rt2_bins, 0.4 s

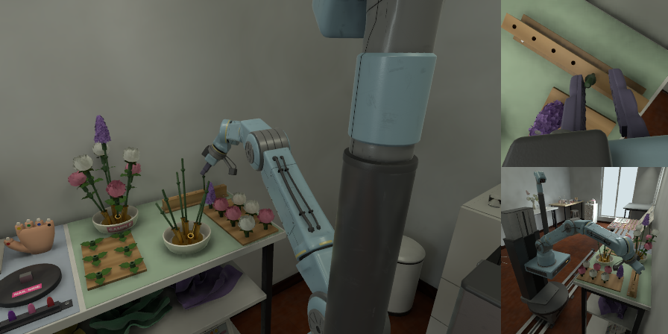R 789 -96 121, 44 36 -82, 64 -77 0, 23. Base. Camera -179 392 534, 76 -55 -35, -59 -81 0

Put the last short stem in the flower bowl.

0 131 129 125 128 128 128 174 128 128 128
